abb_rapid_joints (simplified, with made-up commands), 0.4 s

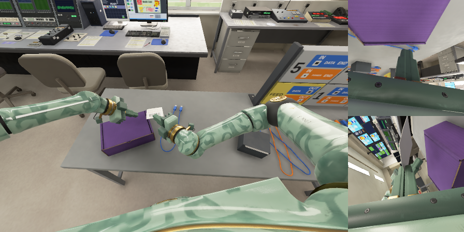R joints 66 31 -109 118 -11 -75 40, 458 -3 191, 83 50 -23, -26 0 -96, 0. L joints 81 39 -103 86 117 -38 -49, 537 100 137, 19 -61 -76, 98 6 20, 0. Torso joints 378. Base. Head -11 53. Camera 126 -16 626, 59 -12 -80, -20 -98 0
T_ROB_R: MoveAbsJ [66.3,31.3,-109.2,118.2,-11.1,-75.0,39.7], v10, fine, tool0;
T_ROB_R: g_MoveTo 0.2;
T_ROB_L: MoveAbsJ [81.4,38.7,-103.0,85.9,116.6,-38.0,-48.7], v10, fine, tool0;
T_ROB_L: g_MoveTo 0.0;
Set_torso [377.7];
Set_base [0.0,0.0,0.0];
Set_head [-11.5,52.7];

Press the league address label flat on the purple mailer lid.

T_ROB_R: MoveAbsJ [66.2,31.5,-109.2,118.4,-11.3,-75.0,39.8], v400, fine, tool0;
T_ROB_R: g_MoveTo 1.1;
T_ROB_L: MoveAbsJ [81.6,38.6,-103.2,86.1,116.2,-37.8,-48.2], v400, fine, tool0;
Set_base [16.2,53.7,9.9];
